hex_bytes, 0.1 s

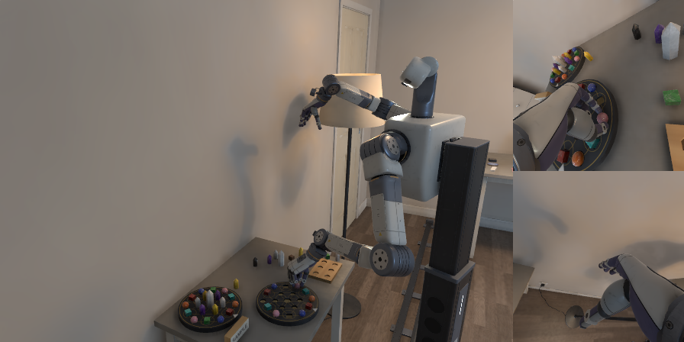R 251 314 1724, 0 100 0, -66 0 75, 96, tips 15 -12 123, 21 106 124, 4 106 125, -13 107 122, -28 104 102. L 143 851 1230, 0 100 0, 100 0 1, 9, tips 15 -30 124, 15 -63 125, 7 -44 69, -10 -41 61, -22 -40 55. Camera 886, -1 30 95, 100 2 0

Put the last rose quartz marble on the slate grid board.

800800800800800800000800800800800800800800800800800800800800800800800800800800800800DC67FF81E8007FF7E37FF800800800800800800800800800
